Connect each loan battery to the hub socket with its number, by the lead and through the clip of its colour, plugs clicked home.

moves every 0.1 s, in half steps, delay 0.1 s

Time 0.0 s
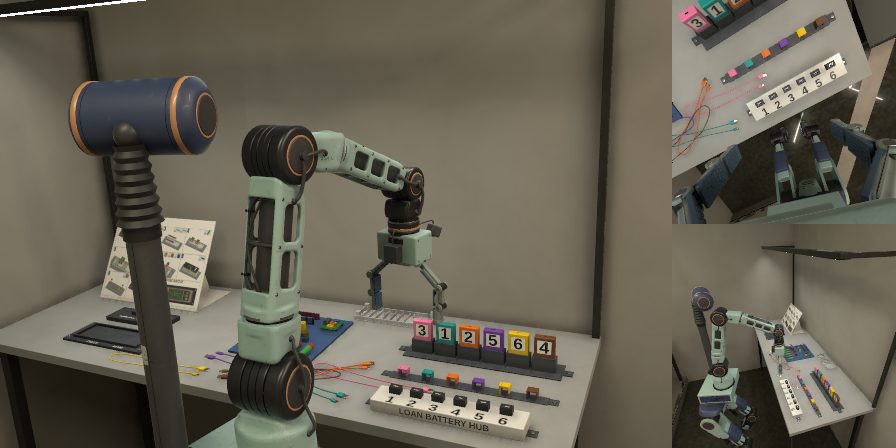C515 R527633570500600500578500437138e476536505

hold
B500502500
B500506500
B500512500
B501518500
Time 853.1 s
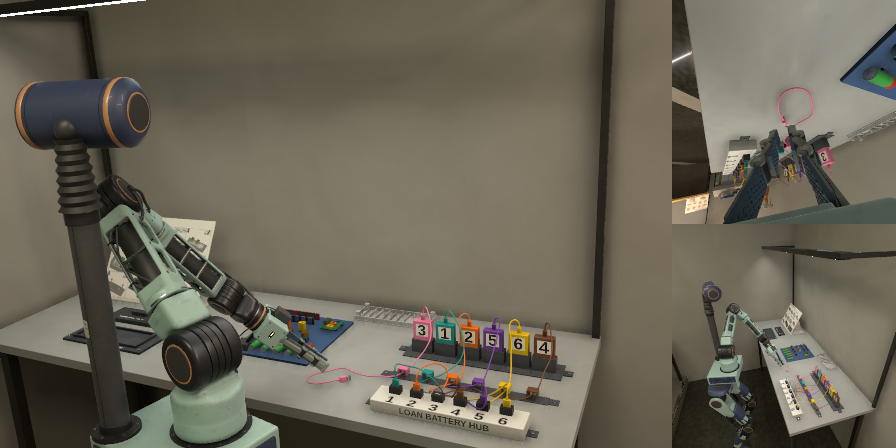C515 R477679616571569514482499598017e384565567

hold
hold
hold
hold
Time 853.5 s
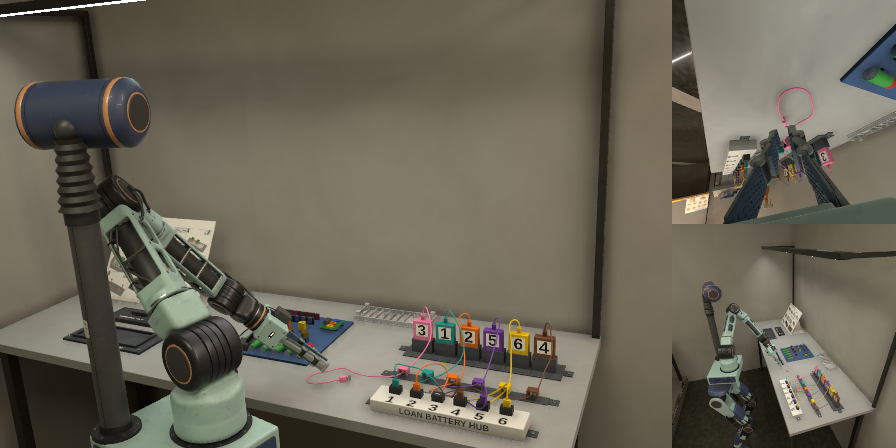C515 R477679616571569514482499598017e384565567

hold
hold
hold
hold
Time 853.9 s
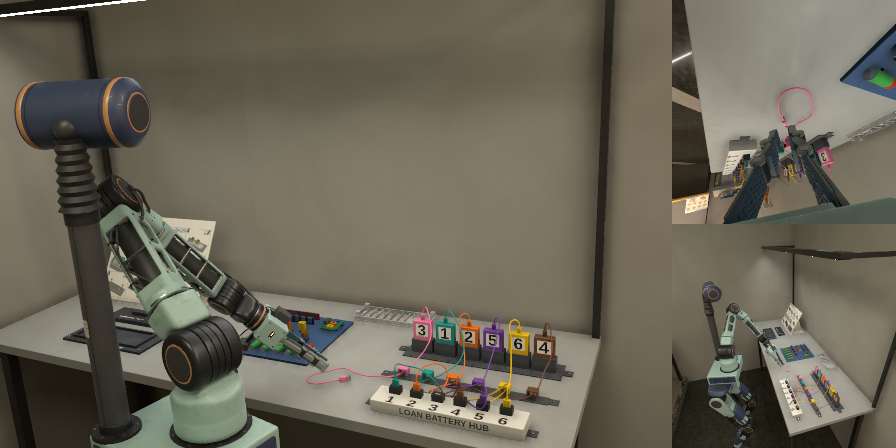C515 R477679616571569514482499598017e384565567

hold
hold
hold
hold
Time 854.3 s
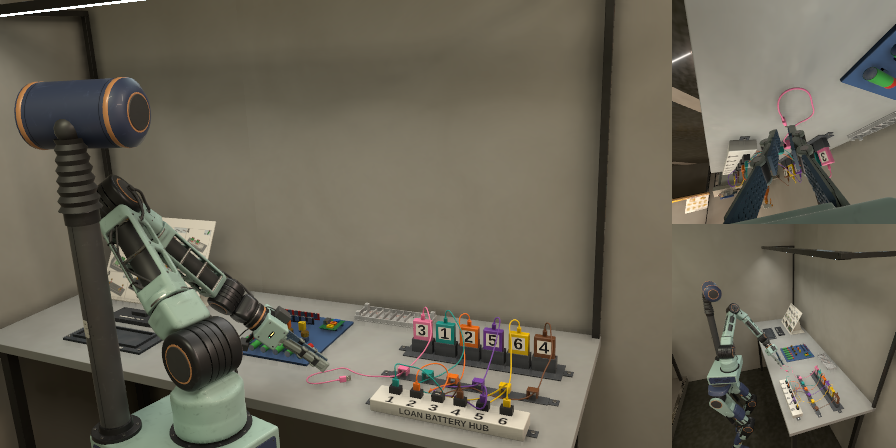C515 R477679616571569514482499598017e384565567

hold
hold
hold
hold
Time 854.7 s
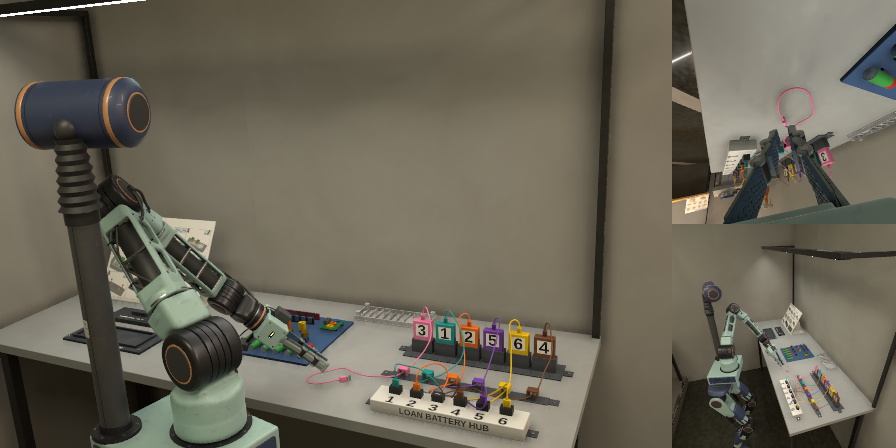C515 R477679616571569514482499598017e384565567

hold
hold
hold
hold
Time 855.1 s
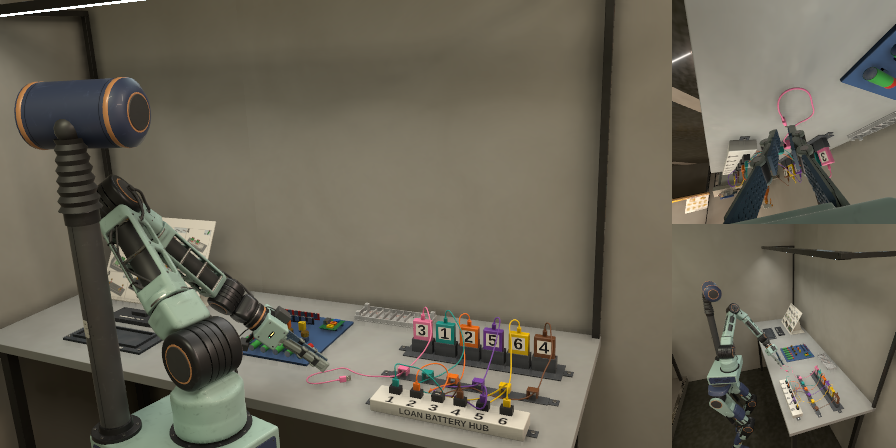C515 R477679616571569514482499598017e384565567

hold
hold
hold
hold
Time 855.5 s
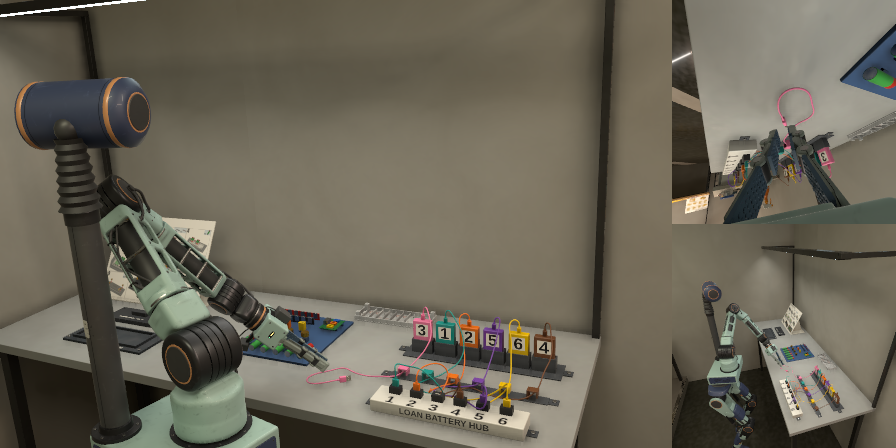C515 R477679616571569514482499598017e384565567

hold
hold
hold
hold
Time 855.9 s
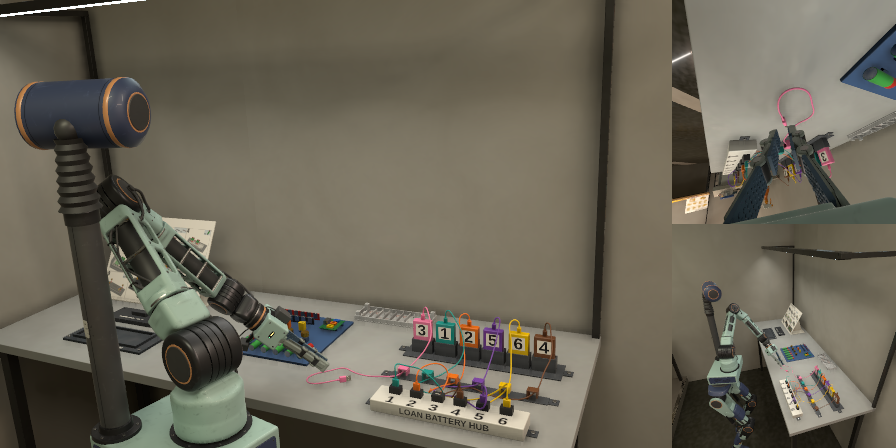C515 R477679616571569514482499598017e384565567

hold
hold
hold
hold
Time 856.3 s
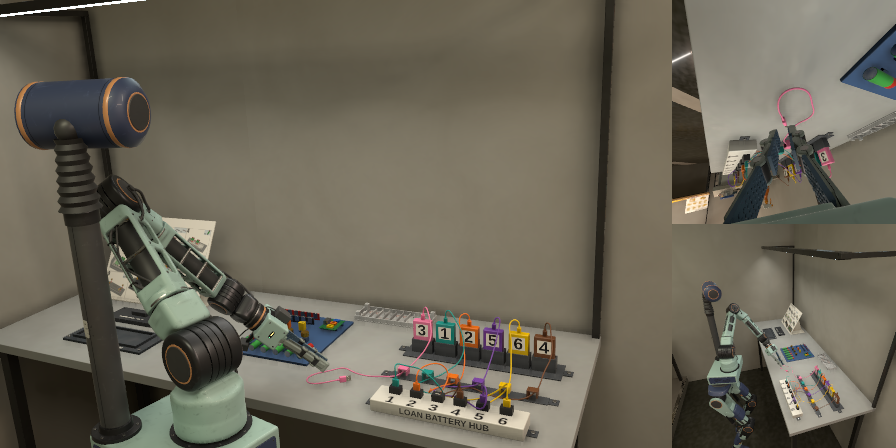C515 R477679616571569514482499598017e384565567

hold
hold
hold
hold
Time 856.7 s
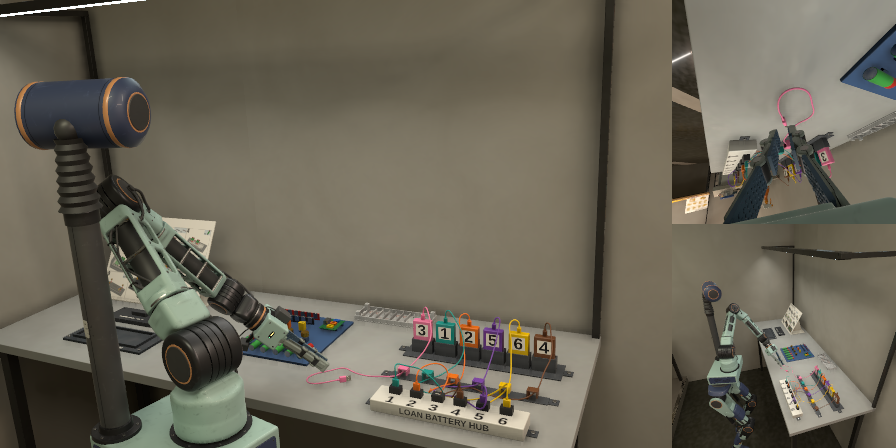C515 R477679616571569514482499598017e384565567

hold
hold
hold
R510510504500500494500
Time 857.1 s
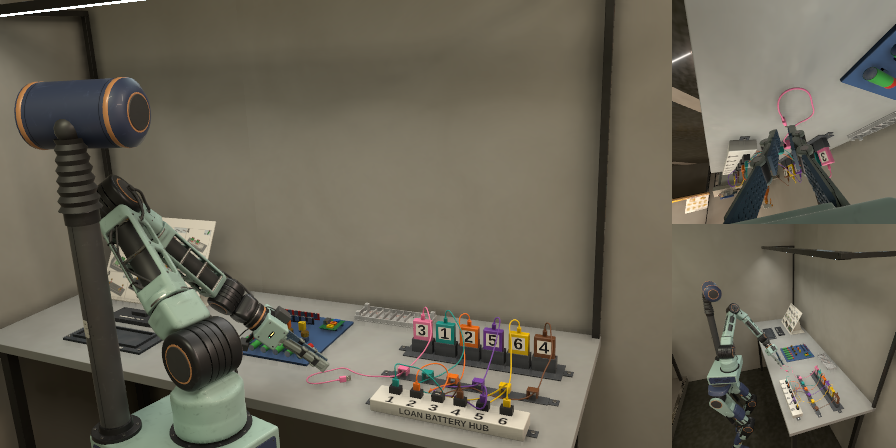C515 R477679616571569514482499598017e384565567

R523522507502498489500
R535534509503496484500
R537536509503496481500
R530532508502498486500
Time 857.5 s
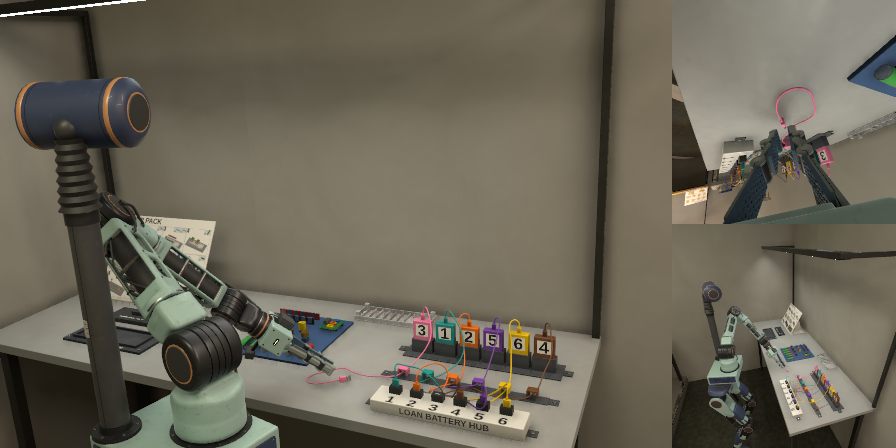C515 R483684617577562516480500598017e373584574

R517522505
R508516499
R503512500
R499510502
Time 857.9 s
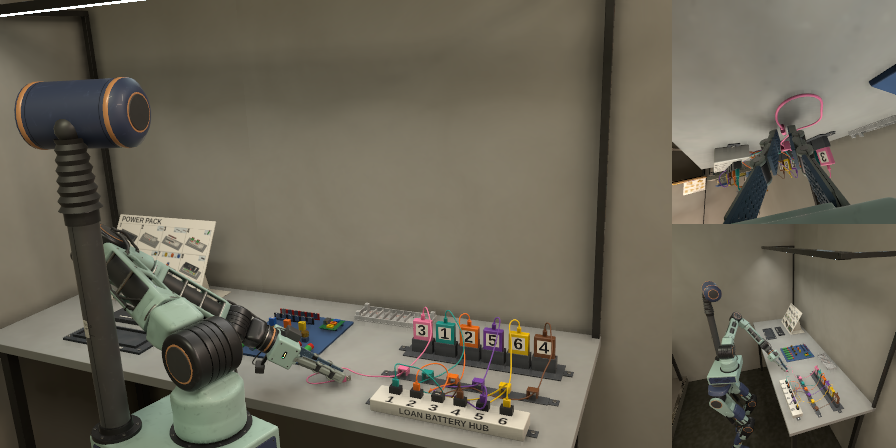C515 R486689618580558516480500598017e371592576

R499508502
R500506500
hold
hold
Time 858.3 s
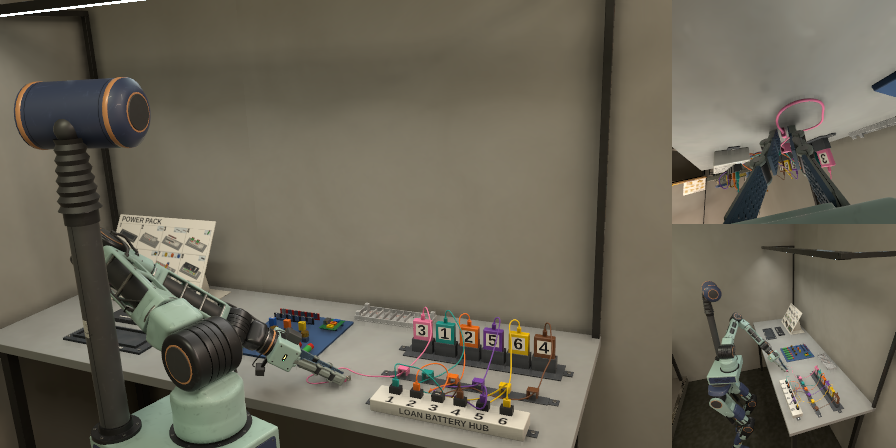C515 R486690618580558517480500598017e371593577

hold
hold
hold
hold
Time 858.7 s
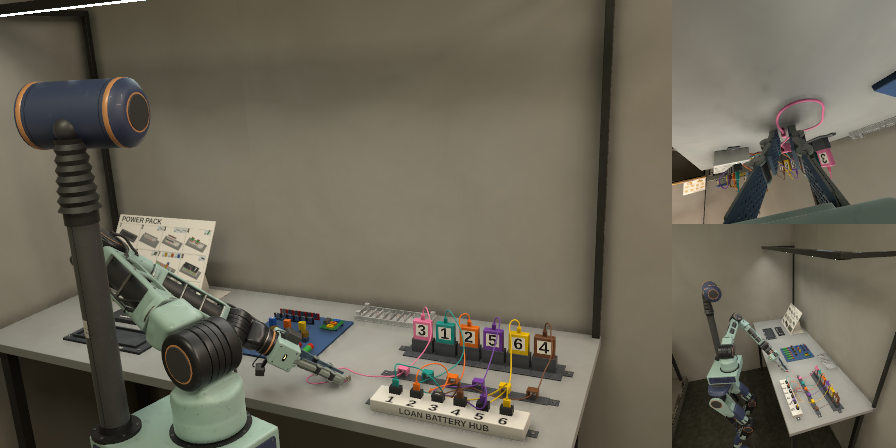C515 R486690618580558517480500598017e371593577

hold
hold
hold
hold
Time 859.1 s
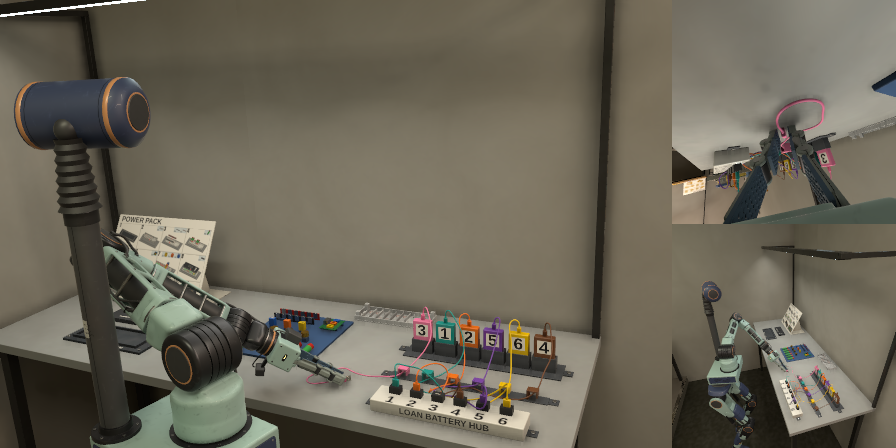C515 R486690618580558517480500598017e371593577

hold
hold
hold
hold
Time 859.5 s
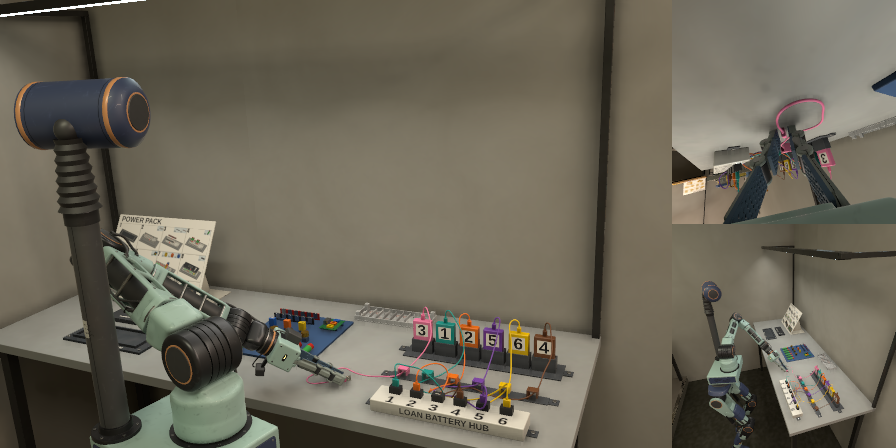C515 R486690618580558517480500598017e371593577

hold
hold
hold
hold
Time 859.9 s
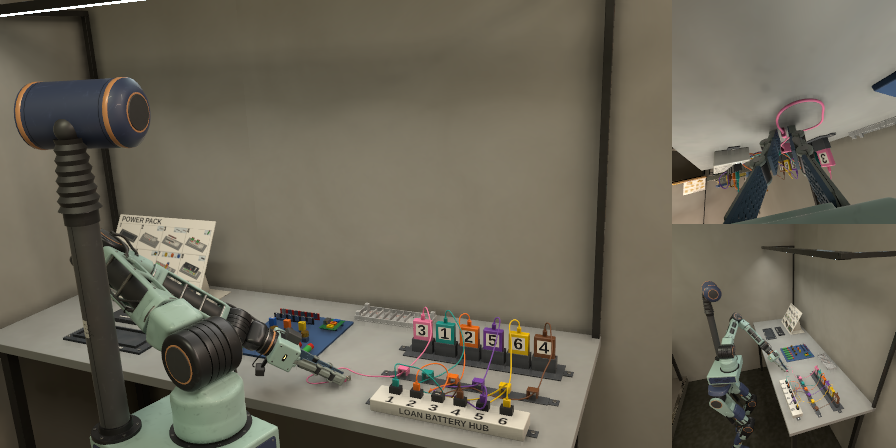C515 R486690618580558517480500598017e371593577

hold
hold
hold
hold
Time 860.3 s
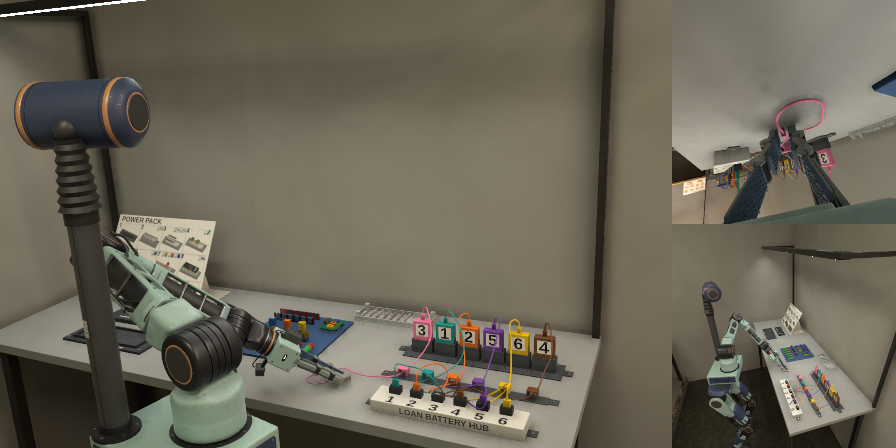C515 R486690618580558517480500598017e371593577

hold
hold
hold
hold
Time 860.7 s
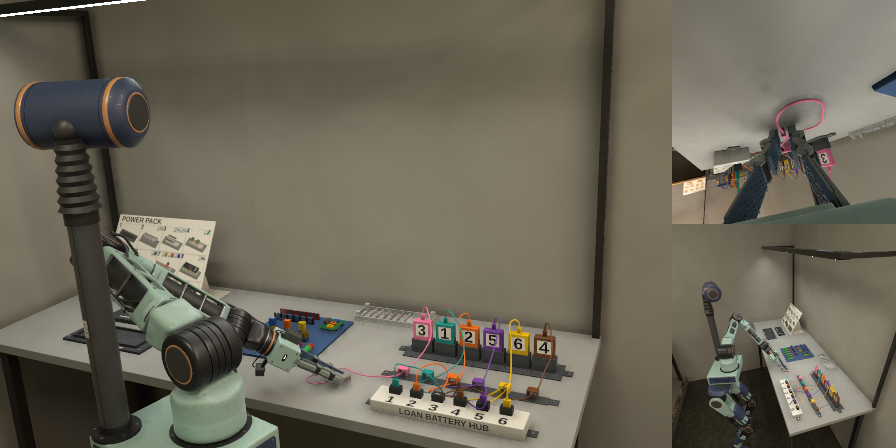C515 R486690618580558517480500598017e371593577

hold
hold
hold
hold
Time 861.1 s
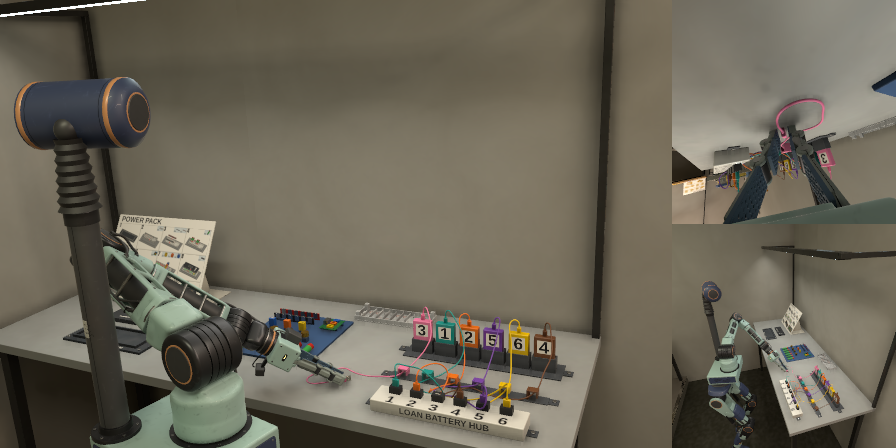C515 R486690618580558517480500598017e371593577

hold
hold
hold
hold
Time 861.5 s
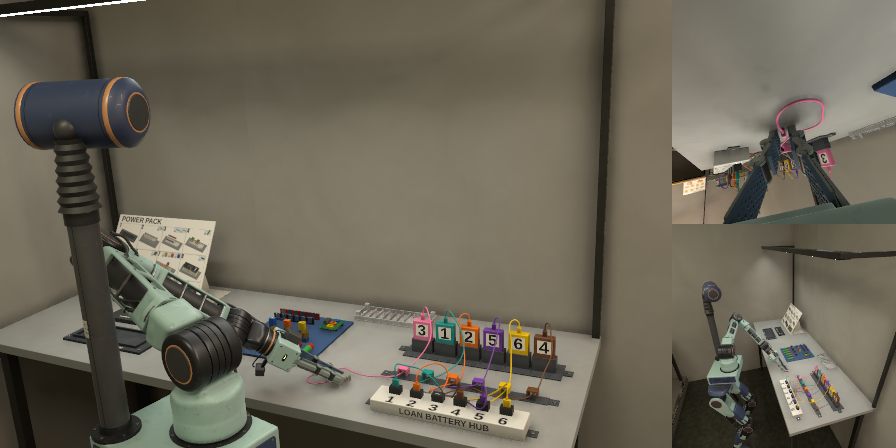C515 R486690618580558517480500598017e371593577

hold
hold
hold
hold
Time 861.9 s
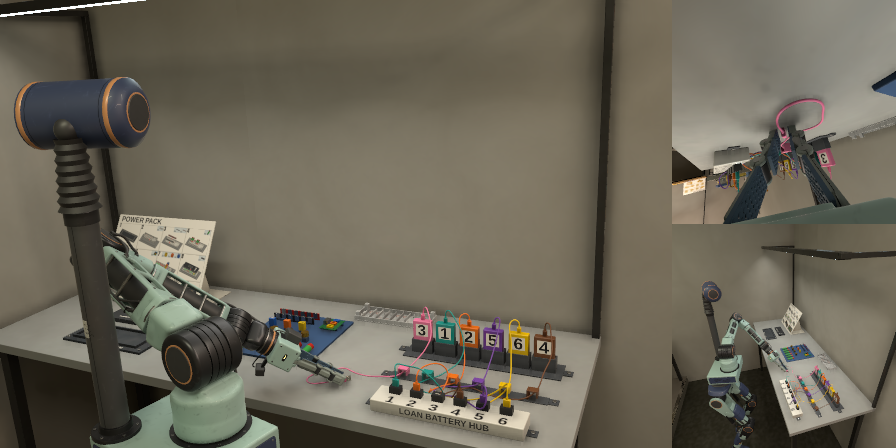C515 R486690618580558517480500598017e371593577

hold
hold
hold
hold
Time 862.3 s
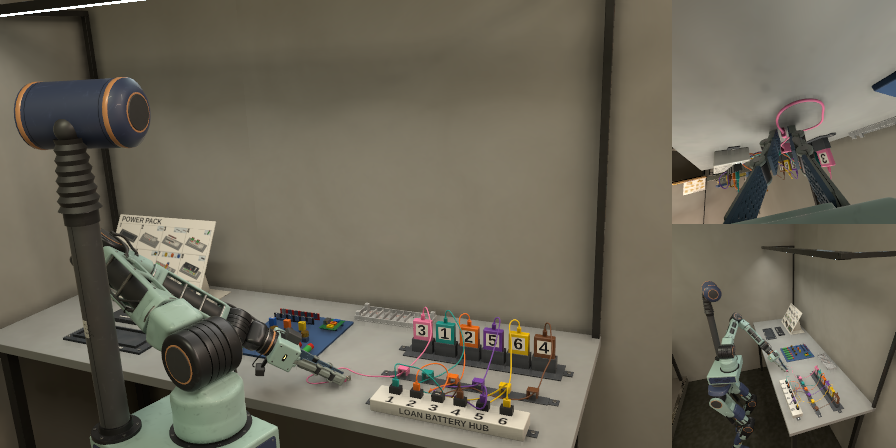C515 R486690618580558517480500598017e371593577

hold
hold
hold
hold
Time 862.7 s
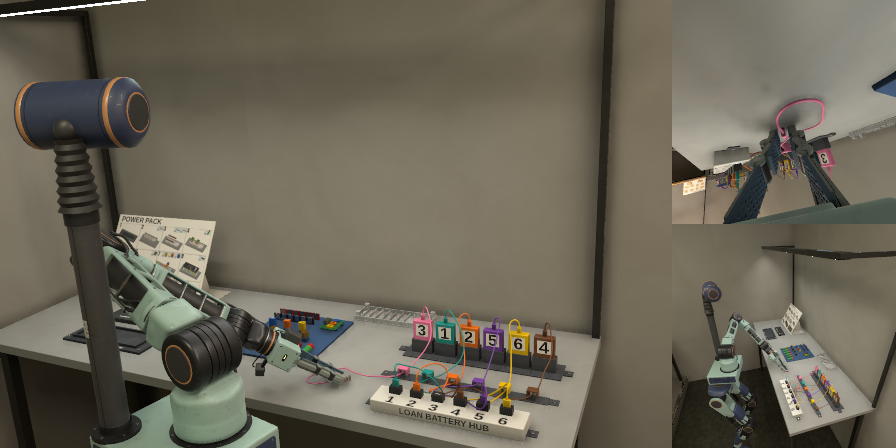C515 R486690618580558517480500598017e371593577

hold
hold
hold
hold
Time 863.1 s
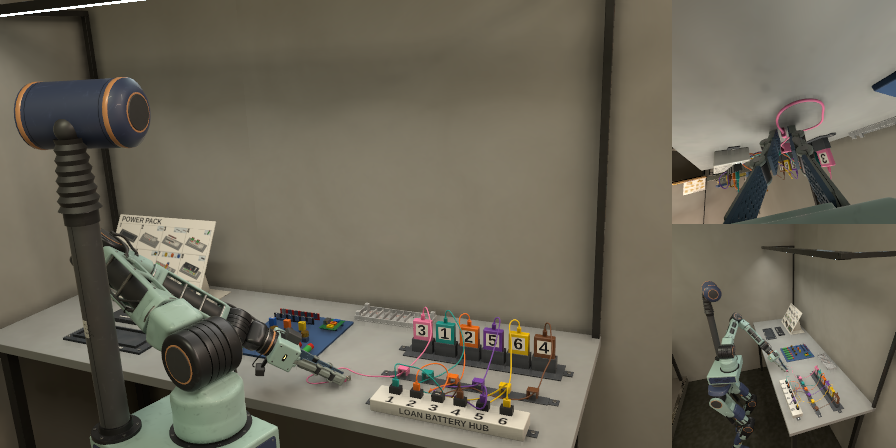C515 R486690618580558517480500598017e371593577

hold
hold
hold
hold
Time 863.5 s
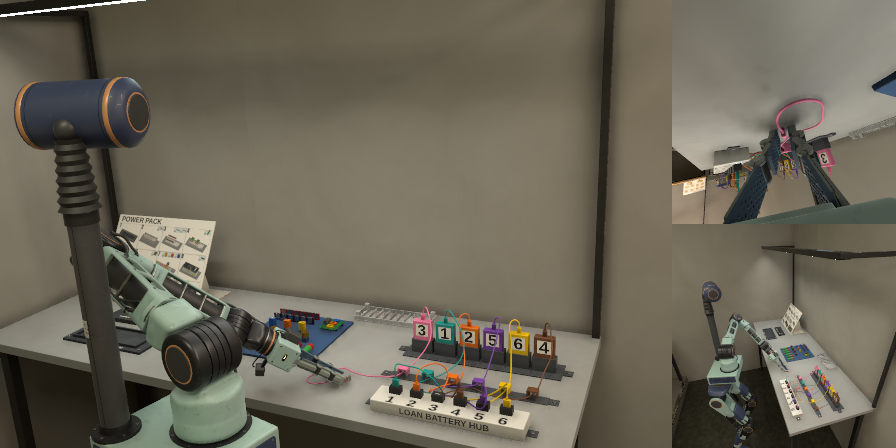C515 R486690618580558517480500598017e371593577

hold
hold
R499502502
R497500500
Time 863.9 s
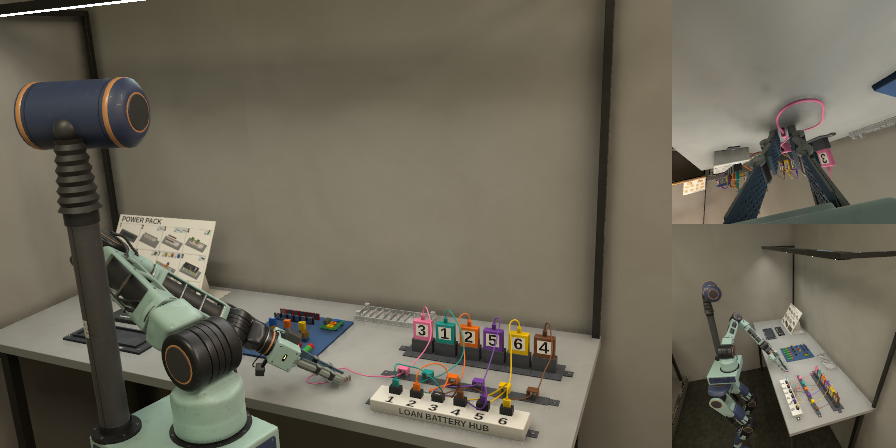C515 R486690618580558517480500598017e371593577

hold
R497502500
R500502500500500500483
hold
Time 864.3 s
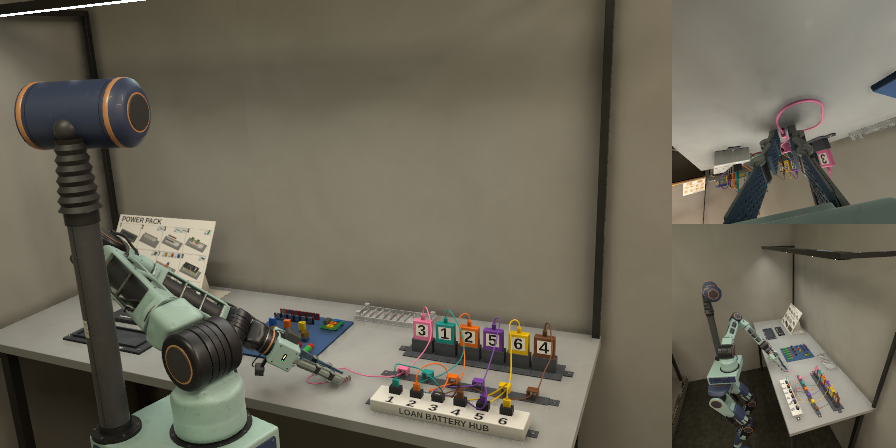C515 R486690618580558517480500598017e371593576

hold
hold
hold
hold
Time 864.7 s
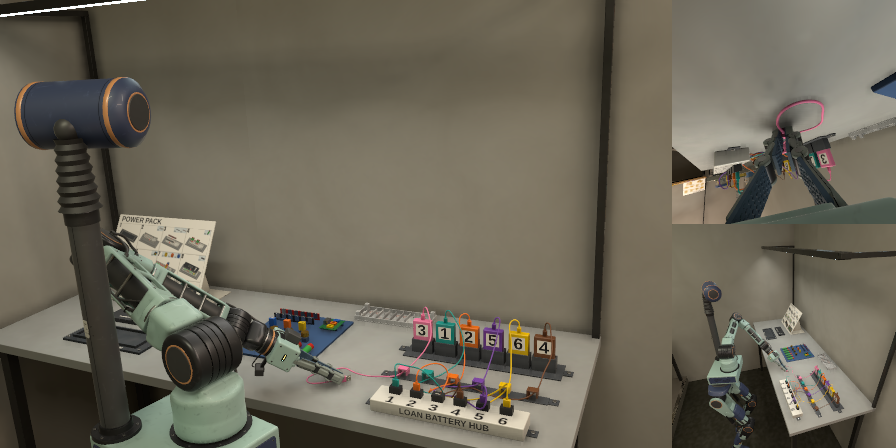C515 R486690618580558517480500598007e371593576

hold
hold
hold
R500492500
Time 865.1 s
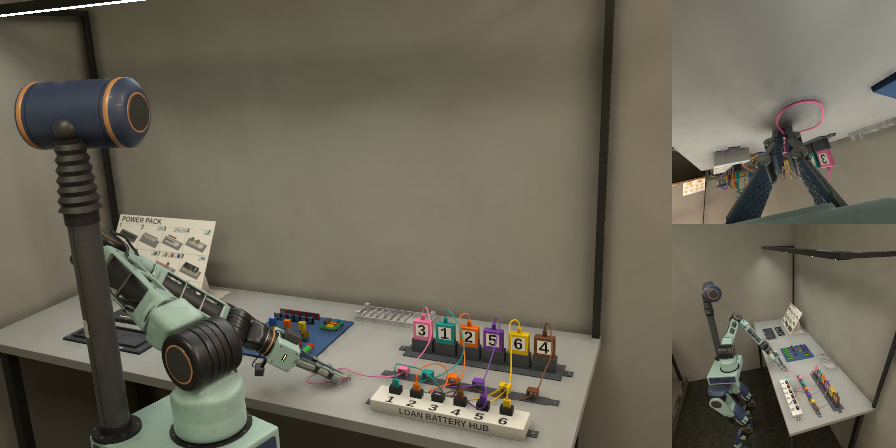C515 R486690618580558517480500598006e371593576

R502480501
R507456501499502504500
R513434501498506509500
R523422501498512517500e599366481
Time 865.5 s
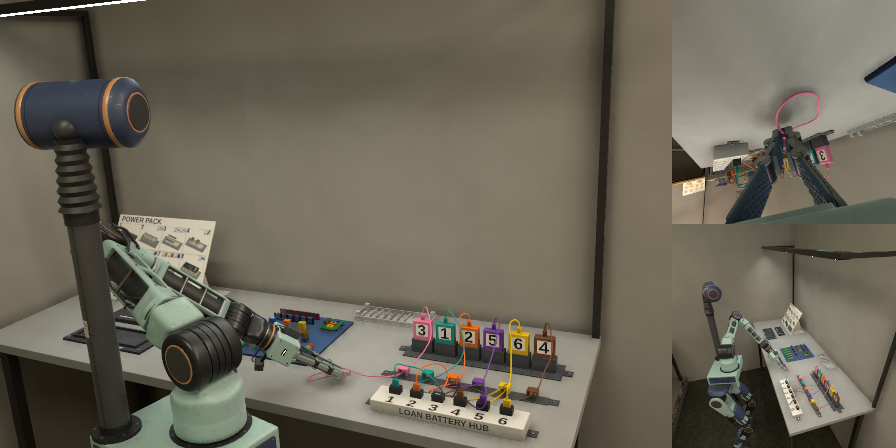C515 R487683619579560515481500598007e378579574

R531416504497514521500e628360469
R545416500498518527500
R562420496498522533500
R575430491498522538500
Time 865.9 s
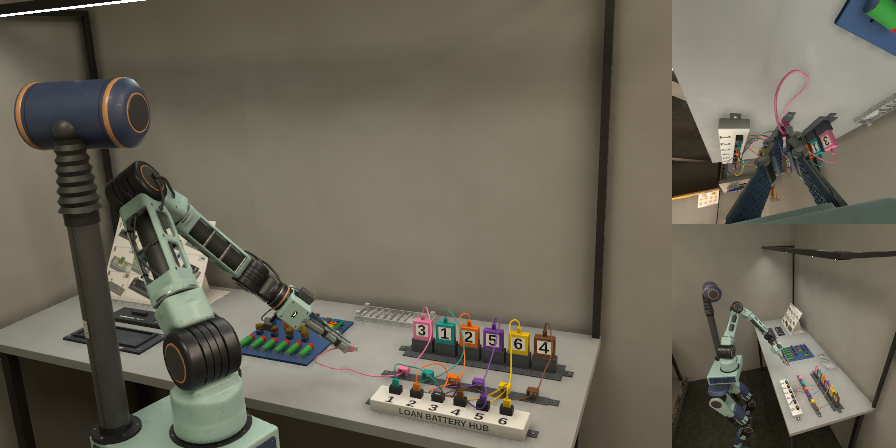C515 R495665618568574505493499600007e411550566

R580440488501522541500
R585448482503522540500
R592458471504524544500e596496494
R598466461506526548500
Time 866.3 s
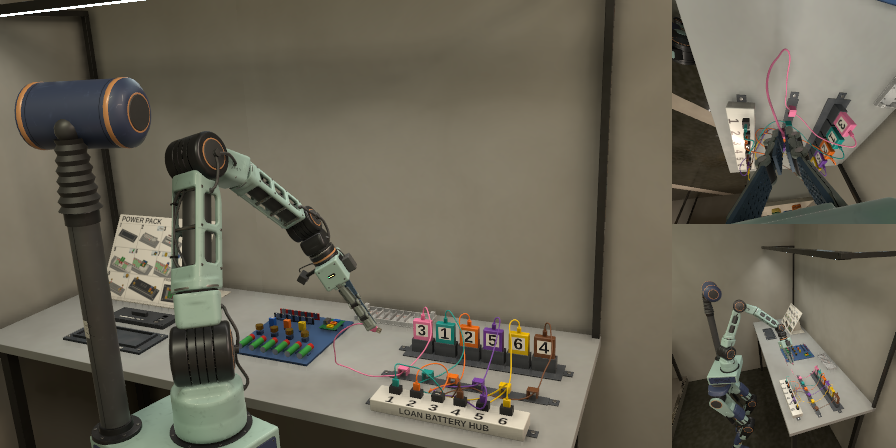C515 R512652615542591496511499599006e438544560

R600480447510528549500
R599492432512530550500
R586504423514526547500
R571516419516522543500
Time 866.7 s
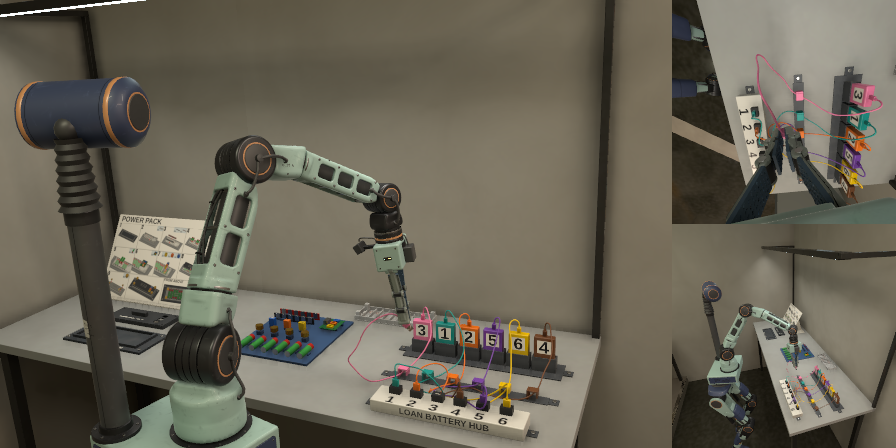C515 R533648603504600498532501595006e463550561

R550526419512518535500e588536487
R535534424510514528500e571534485
R524538436506510524500
R517538451500508521500
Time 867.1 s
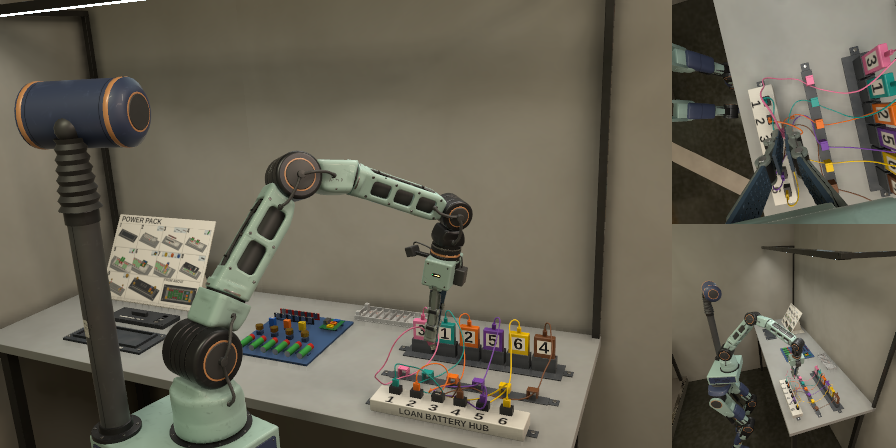C515 R543654586479597509543501590006e480558557

R508540470493506517500
R502542483488504516500
R499540492487502515500
R498538493488504514500
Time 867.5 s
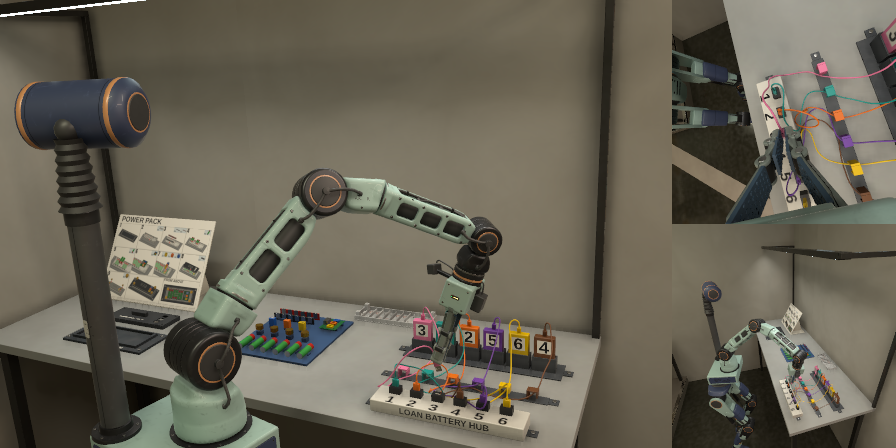C515 R545662580465594505545513588006e490568560

R498530493491504511500
R500518497493502508500
R501508498
hold
